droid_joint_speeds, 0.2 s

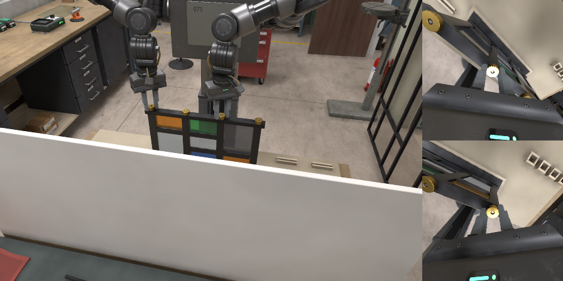R joints 120 23 -122 121 -60 14 -31, 454 -175 1146, 0 0 -100, 58 -81 0, 25. L joints 117 9 -117 110 -60 18 37, 468 75 1147, 0 0 -100, 46 -89 0, 25. Torso joints 886. Base. Camera 1343 161 1722, -78 -11 -62, -15 99 1

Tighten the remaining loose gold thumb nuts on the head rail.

[-0.03, 0.00, 0.06, 0.00, -0.06, -0.02, 2.25, 1.00, 0.15, -0.07, -0.22, 0.03, 0.26, 0.07, -2.18, 1.00, 0.001, 0.000, 0.000, 0.00]
